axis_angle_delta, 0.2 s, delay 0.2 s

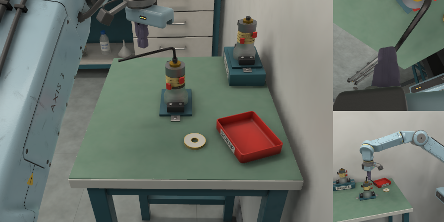R 706 -92 185, 0 0 -100, -55 -84 0, 0. Camera 7 -191 504, 80 6 -60, 5 -100 -4

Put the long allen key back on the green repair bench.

position: 0.9 -3.6 -0.2; rotation: -0.01 0.01 -1.00 30.4
